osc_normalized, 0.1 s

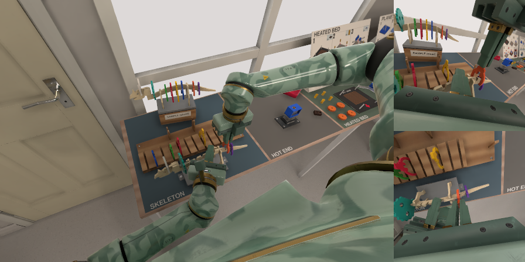R 355 -294 153, 0 0 -100, -9 -100 0, 5. L 365 -234 121, 77 -61 -15, -62 -78 0, 0. Base. Head -28 52. Camera 98 -35 644, 54 -29 -79, -48 -88 0

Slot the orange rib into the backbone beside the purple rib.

[0.001, 0.000, -0.013, 0.000, 0.000, 0.000, 1.00, 0.000, 0.000, 0.000, 0.000, 0.000, 0.000, 1.00, 0.000, 0.000, 0.000, 0.000, 0.000]
